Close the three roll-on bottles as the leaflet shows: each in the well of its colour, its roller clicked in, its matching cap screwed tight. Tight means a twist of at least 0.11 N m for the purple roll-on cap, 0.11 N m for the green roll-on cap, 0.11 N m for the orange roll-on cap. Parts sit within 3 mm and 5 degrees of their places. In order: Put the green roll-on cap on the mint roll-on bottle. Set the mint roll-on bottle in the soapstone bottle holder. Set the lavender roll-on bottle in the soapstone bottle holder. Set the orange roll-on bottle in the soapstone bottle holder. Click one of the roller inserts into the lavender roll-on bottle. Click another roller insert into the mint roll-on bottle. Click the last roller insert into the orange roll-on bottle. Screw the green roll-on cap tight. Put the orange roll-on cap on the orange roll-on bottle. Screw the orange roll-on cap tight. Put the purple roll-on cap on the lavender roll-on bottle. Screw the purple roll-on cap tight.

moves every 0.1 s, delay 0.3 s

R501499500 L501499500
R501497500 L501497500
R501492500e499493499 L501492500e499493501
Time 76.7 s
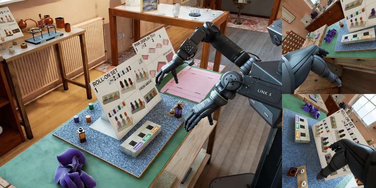C531 R534653533500600500402500482080t513490603i518589604m503590605r489590602l476588586e596610603 L554644437500600500598500518081t513510603i518411604m503410605r489410602l476412586e637604393

R501484500e499485499 L501484500e499485500
R502476500e499477499 L501476500e499477500
R502469500e500473499 L502469500e499473501
R502469500e500473499 L502469500e499473501
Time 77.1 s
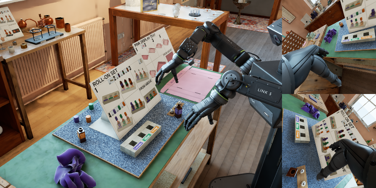C531 R534652533500600500402500482080t513490603i518589604m503590605r489590602l476588586e596610603 L554643437500600500598500518081t513510603i518411604m503410605r489410602l476412586e637604393

R501471500e499474499 L501471501e499474501
R501474500e499475499 L501474501e498475501
R500475501e499475499 L501475500e499475500
R501474501e499475499 L501474500e499475500
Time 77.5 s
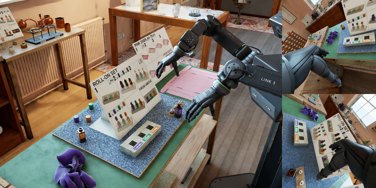C531 R534642532500600500402500482080t513490603i518589604m503590605r489590602l476588586e596601603 L554632437500600500598500518081t513510603i518411604m503410605r489410602l476412586e637595393

R501474500e499475499 L501474500e499475500
R502475500e499475499 L501475500e499475501
R501476500e499476499 L502476500e499476500
R501477500e499476499 L502477500e499476500
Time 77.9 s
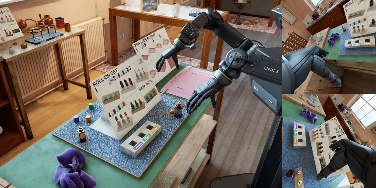C531 R534633533500600500402500482080t513490603i518589604m503590605r489590602l476588586e596592603 L554623437500600500598500518081t513510603i518411604m503410605r489410602l476412586e637586393

R501481500e498477500 L501481500e498477499
R502488500e498484500 L501488500e498484500
hold
hold
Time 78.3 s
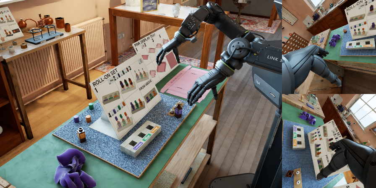C531 R534624533500600500402500482080t513490603i518589604m503590605r489590602l476588586e596583603 L554615437500600500598500518081t513510603i518411604m503410605r489410602l476412586e637577393

hold
hold
hold
B498499501
B492496503
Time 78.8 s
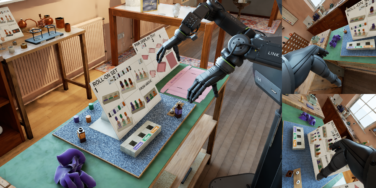C531 R534622533500600500402500482080t513490603i518589604m503590605r489590602l476588586e596579603 L554613437500600500598500518081t513510603i518411604m503410605r489410602l476412586e637573393

B484491506
B476487510
B469483513
R503498503 B462480515
B456476517
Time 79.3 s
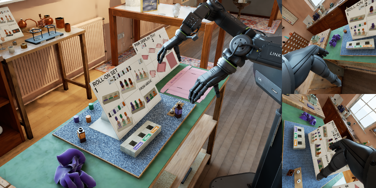C531 R536623533501600501402501481080t513490603i518589604m503590605r489590602l476588586e598579605 L557614437501600500598499519081t513510603i518411604m503410605r489410602l476412586e641573395

B451473519
B447470521
B443468523
B440467524
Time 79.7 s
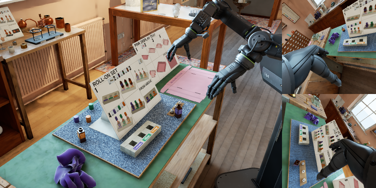C531 R550622538500600501403500477080t513490603i518589604m503590605r489590602l476588586e608579612 L575613444500600500597500523081t513510603i518411604m503410605r489410602l476412586e660573405

B438466525
B437465525
B437465525
B438466525
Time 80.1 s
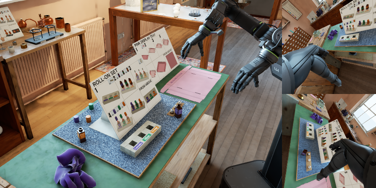C531 R568622548500600500404500471080t513490603i518589604m503590605r489590602l476588586e622579625 L600613455500600500596500529081t513510603i518411604m503410605r489410602l476412586e687573422

B440467524
B442468523
B446470521
B451473519
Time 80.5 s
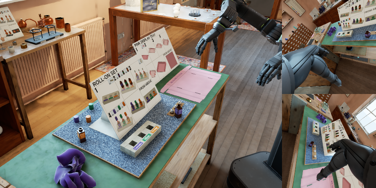C531 R589622560500600500407500464080t513490603i518589604m503590605r489590602l476588586e636579640 L627613470500600500593500536081t513510603i518411604m503410605r489410602l476412586e717573442

B457476517
B463480515
B470483512
B476487509
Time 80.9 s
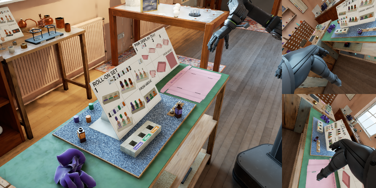C531 R607622572500600500409500458080t513490603i518589604m503590605r489590602l476588586e648579655 L650613484500600500591500542081t513510603i518411604m503410605r489410602l476412586e741573462

B484491507
B492496504
B496496502
B492490502
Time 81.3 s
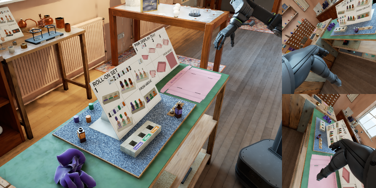C531 R616622579500600500411500454080t513490603i518589604m503590605r489590602l476588586e654579663 L663613493500600500589500546081t513510603i518411604m503410605r489410602l476412586e754573475

B484479505
B476468509
B470460511
B465454512
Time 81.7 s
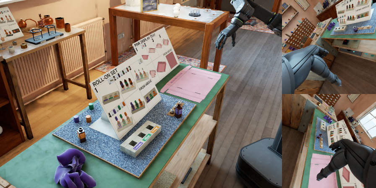C531 R617623580500600501411501453080t513490603i518589604m503590605r489590602l476588586e655579666 L665614494500600501589499546081t513510603i518411604m503410605r489410602l476412586e757573479

B462450513
B462449514
B464451514
B467455512
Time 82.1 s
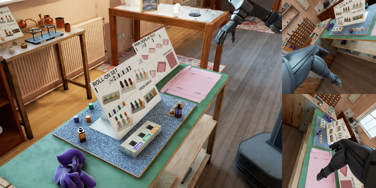C531 R622622597500600500413500451080t513490603i518589604m503590605r489590602l476588586e657579684 L672613514500600500587500549081t513510603i518411604m503410605r489410602l476412586e764573499

B471461510
B478470508
B485480506
hold
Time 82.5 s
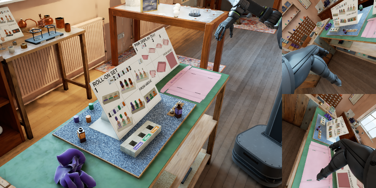C531 R625622617500600500415500447080t513490603i518589604m503590605r489590602l476588586e657579705 L679613535500600500585500552081t513510603i518411604m503410605r489410602l476412586e772573524

B498497501
B500496502
B499492504
B498488506
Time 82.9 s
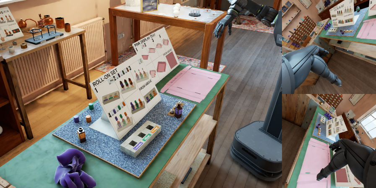C531 R627622627500600500416500446080t513490603i518589604m503590605r489590602l476588586e657579714 L682613546500600500584500554081t513510603i518411604m503410605r489410602l476412586e775573536

B497484508
B497480510
B497477512
B497473514
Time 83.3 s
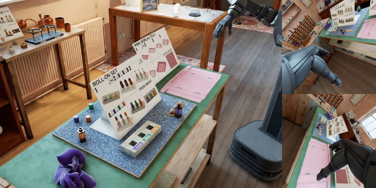C531 R626622626500600501416500445080t513490603i518589604m503590605r489590602l476588586e656579716 L682614546500600500584500555081t513510603i518411604m503410605r489410602l476412586e775573539

B496470515
B495467516
B495463518
B494460520
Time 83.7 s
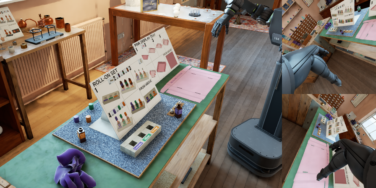C531 R623622631500600501418500442080t513490603i518589604m503590605r489590602l476588586e649579721 L682613553500600500582500558081t513510603i518411604m503410605r489410602l476412586e775573548

B494457522
B494454524
B494451525
B493448526
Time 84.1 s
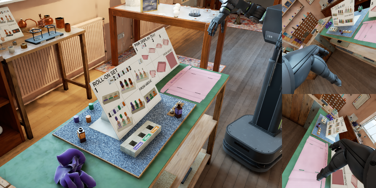C531 R618622637500600501422500438080t513490603i518589604m503590605r489590602l476588586e639579729 L681613562500600500579500562081t513510603i518411604m503410605r489410602l476412586e774573563

B493446527
B492443529
L500499502 B492441530
B492439531
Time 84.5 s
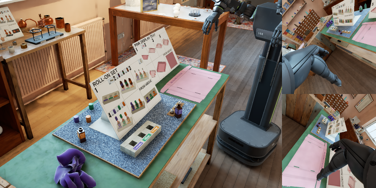C531 R611622645500600501426500432080t513490603i518589604m503590605r489590602l476588586e625579738 L679613575500600500574500567081t513510603i518411604m503410605r489410602l476412586e772573582

B492437531
B492435533
B492433534
B491432534
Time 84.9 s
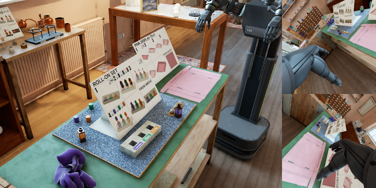C531 R601622655500600500433500426080t513490603i518589604m503590605r489590602l476588586e608579748 L675613591500600500568500574081t513510603i518411604m503410605r489410602l476412586e767573606

B491431535
B491429536
B491428536
B491428536
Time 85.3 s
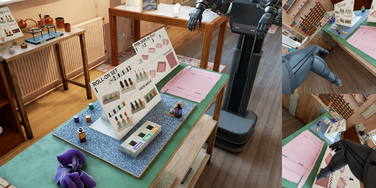C531 R589622664500600501440500420080t513490603i518589604m503590605r489590602l476588586e587579757 L669613607500600500560500580081t513510603i518411604m503410605r489410602l476412586e759573631

B491427536
B491427537
B491427537
B491427537
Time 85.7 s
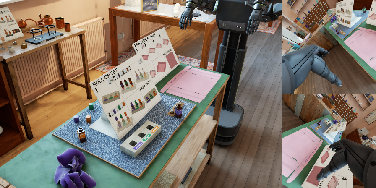C531 R576622672500600500449500414080t513490603i518589604m503590605r489590602l476588586e563579765 L661613625500600500551500586081t513510603i518411604m503410605r489410602l476412586e748573658

B491426537
B492427537
B492428536
B491429536
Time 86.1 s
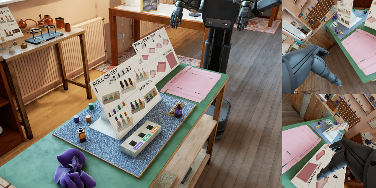C531 R561622679500600500459500409080t513490603i518589604m503590605r489590602l476588586e538579770 L651613642500600500541500591081t513510603i518411604m503410605r489410602l476412586e734573684

B491430536
B491431535
B491432534
B492433533
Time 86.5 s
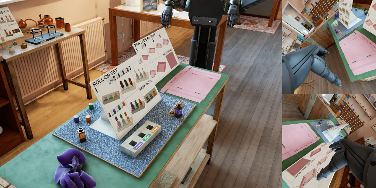C531 R545622685500600500469500405080t513490603i518589604m503590605r489590602l476588586e513579772 L639613657500600500531500595081t513510603i518411604m503410605r489410602l476412586e717573708

B492435533
B492437532
B492440530
B493442529
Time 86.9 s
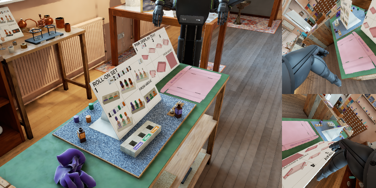C531 R530622688500600500479500402080t513490603i518589604m503590605r489590602l476588586e489579772 L626613670500600500521500598081t513510603i518411604m503410605r489410602l476412586e698573729

B493444528
B493446527
B493449526
B493452525
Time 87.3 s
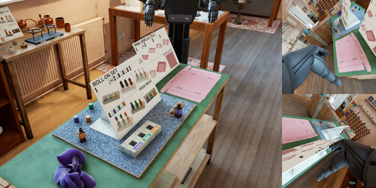C531 R516622690500600500488500401080t513490603i518589604m503590605r489590602l476588586e468579770 L614613681500600500512500599081t513510603i518411604m503410605r489410602l476412586e680573746

B494455523
B494457521
B495460520
B495464518
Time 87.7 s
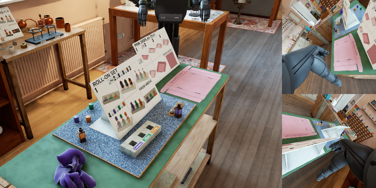C531 R505622691500600500496500400080t513490603i518589604m503590605r489590602l476588586e451579766 L602613689500600500505500600081t513510603i518411604m503410605r489410602l476412586e664573760

B495468516
B495471515
B496474514
B497478511
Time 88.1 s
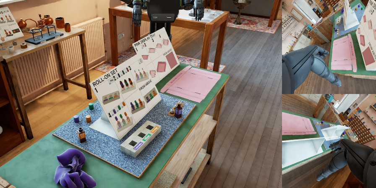C531 R496622690500600500502500400080t513490603i518589604m503590605r489590602l476588586e437579763 L593613694500600500499500600081t513510603i518411604m503410605r489410602l476412586e650573769

B498481509
B498485508
B498489506
B499493504
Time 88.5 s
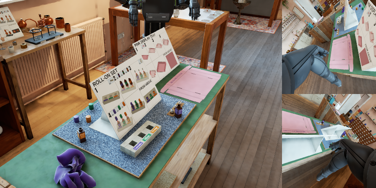C531 R490622690500600500506500400080t513490603i518589604m503590605r489590602l476588586e428579760 L587613698500600500495500600081t513510603i518411604m503410605r489410602l476412586e641573774

B499496502
B500496502
B501491506
B503482513
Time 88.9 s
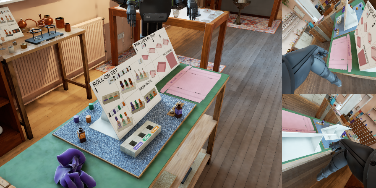C531 R487622690500600500507500400080t513490603i518589604m503590605r489590602l476588586e424579758 L584613699500600500493500600081t513510603i518411604m503410605r489410602l476412586e637573777

B505473519
B506465525
B507457530
B509450535
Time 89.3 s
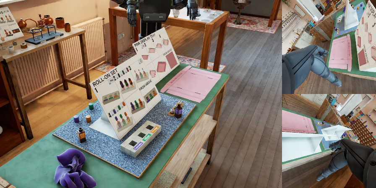C531 R487622688499600500509500400080t513490603i518589604m503590605r489590602l476588586e422579756 L584613700500600500491500600081t513510603i518411604m503410605r489410602l476412586e634573778

B511444539
B511440542
B512437545
B513435546
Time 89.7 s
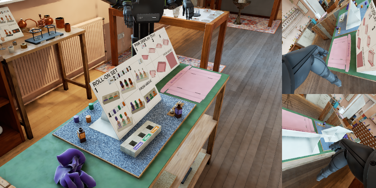C531 R481622681500600500518500402080t513490603i518589604m503590605r489590602l476588586e411579742 L577613701500600500482500598081t513510603i518411604m503410605r489410602l476412586e620573783

B513434547
B512434546
B512436545
B512440543
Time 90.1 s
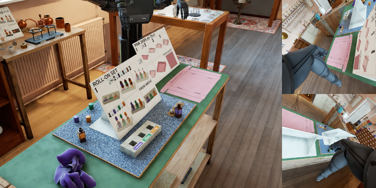C531 R475622668500600500531500405080t513490603i518589604m503590605r489590602l476588586e397579720 L567613700500600500470500595081t513510603i518411604m503410605r489410602l476412586e599573788

B511444540
B509449536
B507456531
B506463526
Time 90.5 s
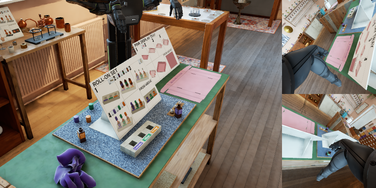C531 R469622655500600500543500410080t513490603i518589604m503590605r489590602l476588586e386579696 L556613699500600500457500590081t513510603i518411604m503410605r489410602l476412586e577573790

B505471520
B503480514
B502490508
B501495503
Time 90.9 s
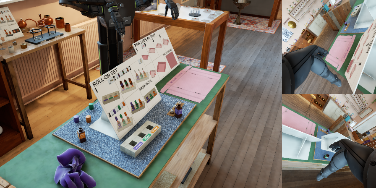C531 R467622644500600500551500414080t513490603i518589604m503590605r489590602l476588586e380579678 L549613697500600500449500586081t513510603i518411604m503410605r489410602l476412586e562573790

B502493502
B503486504
B506477506
B508469508
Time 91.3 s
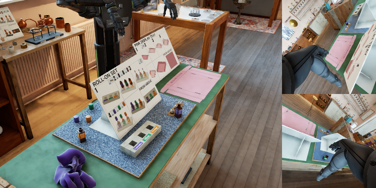C531 R466622641500600500554500416080t513490603i518589604m503590605r489590602l476588586e379579672 L547613696500600500446500584081t513510603i518411604m503410605r489410602l476412586e557573790

B510462510
B511456512
B513450514
B515445516
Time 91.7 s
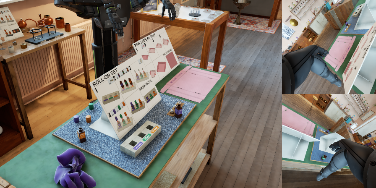C531 R463622636499600500555500417080t513490603i518589604m503590605r489590602l476588586e374579665 L543613692500600500445500583081t513510603i518411604m503410605r489410602l476412586e550573784

B516440517
B516436517
B517434518
B518433519
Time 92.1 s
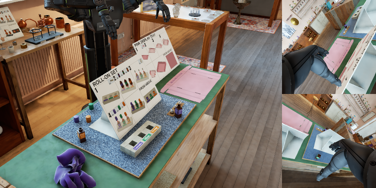C531 R454622621499600500559500419080t513490603i518589604m503590605r489590602l476588586e364579646 L532613681500600500442500581081t513510603i518411604m503410605r489410602l476412586e536573773

B518432519
B518432519
B518434518
B517436518
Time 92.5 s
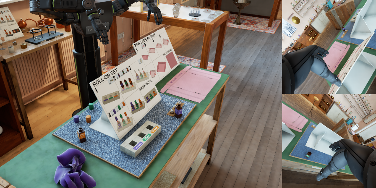C531 R443622601500600500563500422080t513490603i518589604m503590605r489590602l476588586e352579622 L517613664500600500437500578081t513510603i518411604m503410605r489410602l476412586e517573758

B516439517
B515443516
B513449514
B512454513
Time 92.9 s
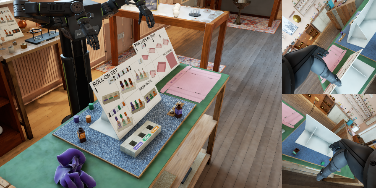C531 R433622579500600500567500426080t513490603i518589604m503590605r489590602l476588586e341579595 L504613647500600500433500574081t513510603i518411604m503410605r489410602l476412586e498573740

B510460511
B508467509
B506475507
B505483505
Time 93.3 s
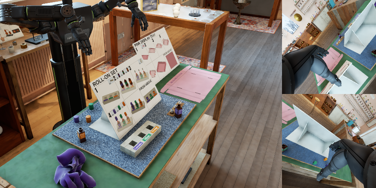C531 R426622562500600500570500429080t513490603i518589604m503590605r489590602l476588586e334579574 L494613632500600500430500571081t513510603i518411604m503410605r489410602l476412586e484573726

B503491502
hold
hold
hold
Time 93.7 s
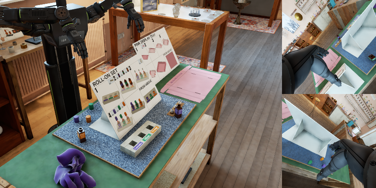C531 R423622553500600500572500430080t513490603i518589604m503590605r489590602l476588586e331579564 L489613625500600500428500570081t513510603i518411604m503410605r489410602l476412586e477573719

hold
hold
hold
Li499500500m500506500r500501500
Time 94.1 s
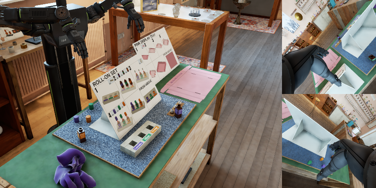C531 R423622554499600500572500430080t513490603i518589604m503590605r489590602l476588586e330579563 L490613625500600500428500570081t513510603i518411604m503410605r489410602l476412586e477573718

Li498500500m500528495r500517501l501507503
Li496500500m501547477r501544490l503531505
Li496500500m502544463r502554465l506551489
Lm502526466r502539456l505547465
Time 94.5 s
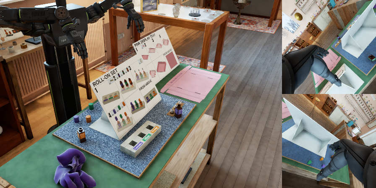C531 R423622553500600500572500430080t513490603i518589604m503590605r489590602l476588586e330579563 L489613625500600500428500570081t513510603i518411604m503411605r489410602l476412586e477573718

Ll503525460
Lm500502493r501501483l501506475
Lm500501495
Lm500500496r500499497l501500497
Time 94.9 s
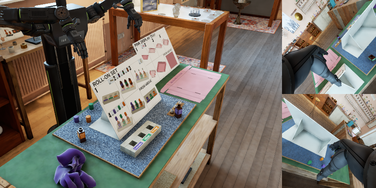C531 R423622553500600500572500430080t513490603i518589604m503590605r489590602l476588586e330579563 L489613625500600500428500570061t513510603i513412604m505461572r491465573l481462577e477573718

Rr500499500 Ll501500498
Ri501500500m501500500r500483501l501493503
Ri502500500r501456489l503469505 Ll500499499
Rm502500500r502446464l506449489
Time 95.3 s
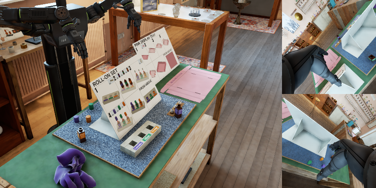C531 R423622553499600500572500430080t513490603i518589604m503590605r489590602l476588586e330579563 L489613625500600500428500570060t513511603i513412604m505464563r492466556l482468552e477573718

Rr502462455l505453465
Rr501486464l503475460
Rl501494475
Rr500500496l500501491
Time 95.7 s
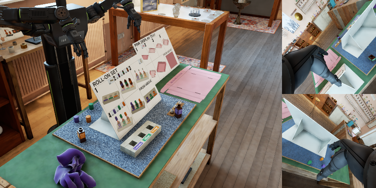C531 R423622553499600500572500430080t513490603i519589604m504590605r490548592l478558591e330579563 L489613625500600500428500570060t513511603i513412604m505463562r492466556l482467550e477573718

Rr500500498
R500500503502500499500l500501498
R502502509506501497500
R506505517513502494500l500500499
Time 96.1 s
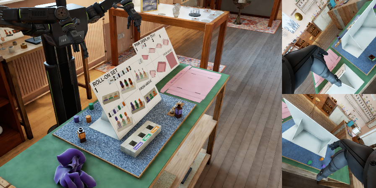C531 R423622553500600500572500430080t513489603i520589604m505590605r491534557l482532552e330579563 L489613625500600500428500570060t513511603i513412604m505463562r492466556l482467550e477573718

R510507527522504491500e501506497
R514506537531506488500e501507497
R517502545540509485500e500509496
R520495551548513484500e499512495
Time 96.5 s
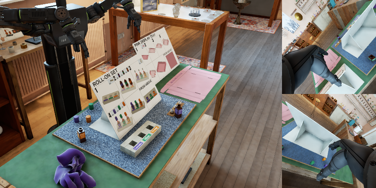C531 R424623556503600507571503430080t513489603i520589604m505590605r491534555l482533550e330580562 L489613625500600500428500570060t513511603i513412604m505463562r492466556l482467550e477573718

R522485553557518483500e498515494
R523474551566522484500e498517494
R523462543574526486500e496518494
R523453528580530489500e496522493
